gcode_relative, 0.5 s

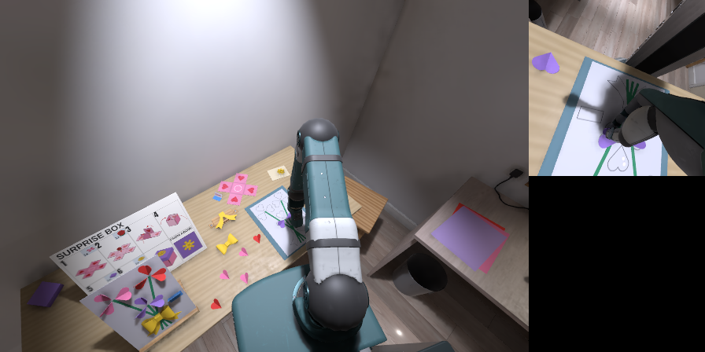R 461 -122 19, 52 -4 -86, -85 10 -52, 0, tips 15 38 124, 17 52 126, 7 45 63. Base. Camera 13 152 962, 61 -17 -78, -28 -96 0

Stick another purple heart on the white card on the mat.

G91 G1 X0.0 Y0.0 Z0.0 A0.0 B0.0 C0.0 S4.7
M100 (thumb) -0.2 -2.9 0.1
M100 (index) -1.0 6.4 -1.3
M100 (middle) -1.0 -1.5 11.0
